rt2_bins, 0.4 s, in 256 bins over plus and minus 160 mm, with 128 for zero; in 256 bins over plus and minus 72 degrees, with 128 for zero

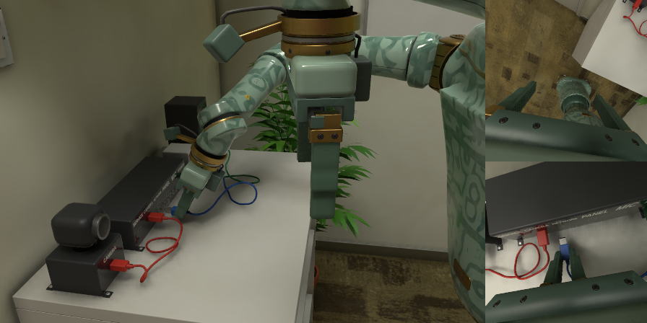R 643 -182 835, 44 -8 -89, -19 -98 0, 15. L 434 199 1089, 0 0 -100, 0 -100 0, 110. Base. Camera 488 591 1280, 4 -91 -41, -100 -2 -4

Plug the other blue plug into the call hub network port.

0 128 127 128 128 128 128 255 128 128 128 128 128 128 0 128 128 128
